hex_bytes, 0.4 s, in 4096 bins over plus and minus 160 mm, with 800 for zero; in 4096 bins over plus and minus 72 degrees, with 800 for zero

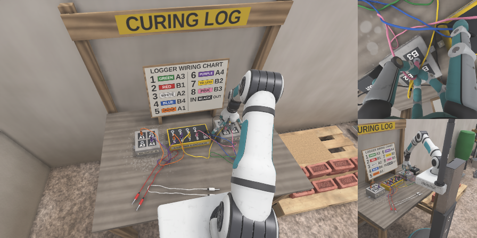R 302 854 666, 0 100 0, -24 0 97, 1, tips 0 -8 133, 102 -33 138, 4 5 134, -6 8 134, -99 -32 140. Base. Camera 976, 0 76 65, 100 0 0

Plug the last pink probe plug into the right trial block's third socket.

7FF7FE8C5800800800FFF8008008007B9817824800800800800800800808809810800800800
